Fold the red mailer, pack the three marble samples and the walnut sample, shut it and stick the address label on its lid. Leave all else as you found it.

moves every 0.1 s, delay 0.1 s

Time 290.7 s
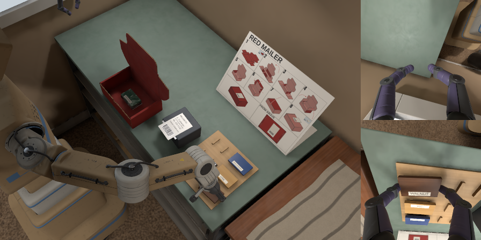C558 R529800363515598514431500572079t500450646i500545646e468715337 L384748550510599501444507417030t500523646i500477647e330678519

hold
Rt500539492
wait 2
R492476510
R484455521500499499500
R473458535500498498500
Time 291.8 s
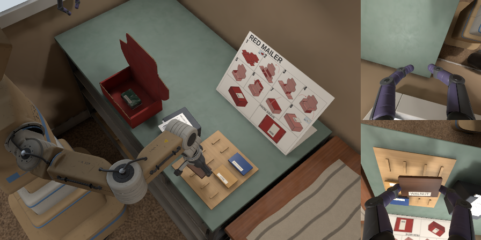C558 R515783383518597515430503571078t500451646i500545646e466707334 L384748550510599501444507417030t500523646i500477647e330678519

R457482548501505502500e502479527
R456483548501506502500e501477534
R456484549501505502500e499476539
R456486550501503502500e498481544
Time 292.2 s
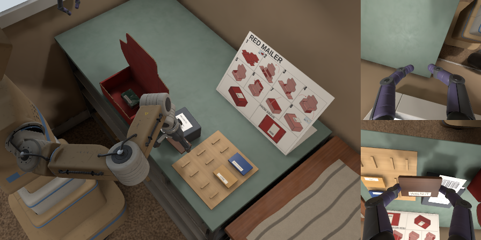C558 R497776404519597514435501576078t500451646i500545646e466698345 L384748550510599501444507417030t500523646i500477647e330678519

R457489550500502502500e494480548
R458492551e490482553
R459492551e487487553
R458492552500500501500e484492555
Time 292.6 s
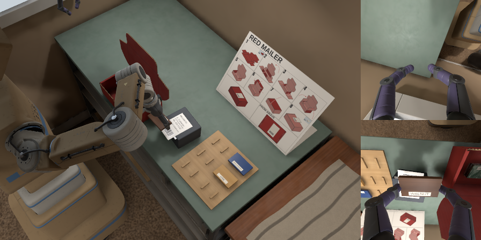C558 R479771427518598513438500578078t500451646i500545646e464689365 L384748550510599501444507417030t500523646i500477647e330678519

R460493550e480495554
R459493551e475497554
R460494551e470500553
R463506547
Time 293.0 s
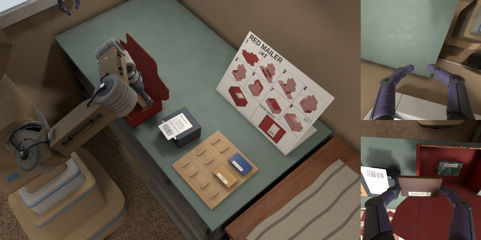C558 R461768450517598513438501578078t500451646i500545646e455686389 L384748550510599501444507417030t500523646i500477647e330678519

R468521540
R480540525501500500500
R491552510
R497546502501500500500
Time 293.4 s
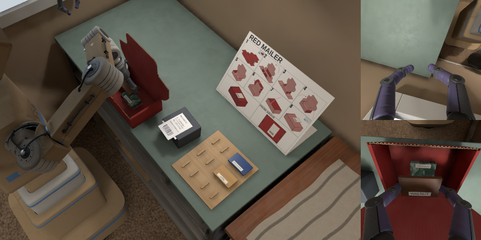C558 R448778468517598512438501578078t500451646i500545646e445693408 L384748551510599501444507417030t500523646i500477647e330678519

R500532498
R501518498
R501510498
R500505498
